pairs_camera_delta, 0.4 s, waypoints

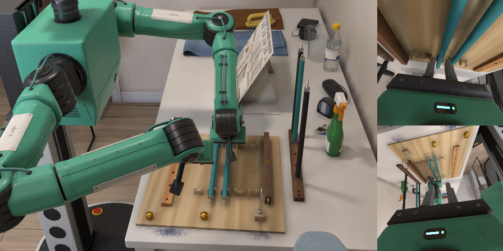R 12 84 1135, 11 26 96, -99 -2 12, 29. L 136 64 1567, 11 36 93, -99 -2 13, 25. Base. Camera 1757, -5 -82 -57

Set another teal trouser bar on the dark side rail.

R: position x=+0 y=+0 z=+0 | L: position x=+2 y=+11 z=+34 rotation rx=-0.3 ry=-0.1 rz=+0.2 grip=+1 | base forward=+0 left=+0 turn_left=+0.0
